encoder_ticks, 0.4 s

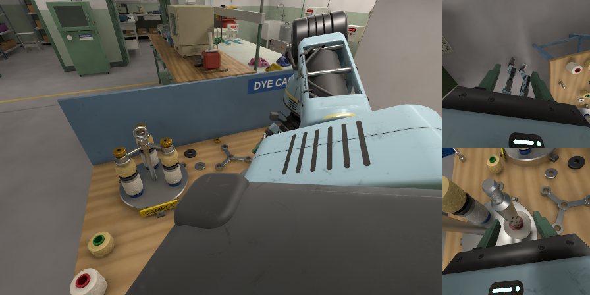R joints -9 120 -69 86 -132 -74 18, 214 -632 112, 50 52 -69, 71 -70 -1, 69. L joints 125 56 -81 120 -73 104 -96, 398 252 317, 0 1 -100, 31 -95 -1, 64. Torso joints 450. Base. Head -66 38. Camera 123 -79 578, 32 -72 -61, -91 -41 0
1945,3409,1259,3029,551,1203,2257,69,3475,2685,1126,3409,1220,3232,958,64,450,0,0,2048,1299,2479

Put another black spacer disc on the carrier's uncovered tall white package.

2000,3576,1156,3176,656,1204,2316,78,3475,2685,1126,3408,1220,3232,958,64,450,0,0,2048,1299,2478
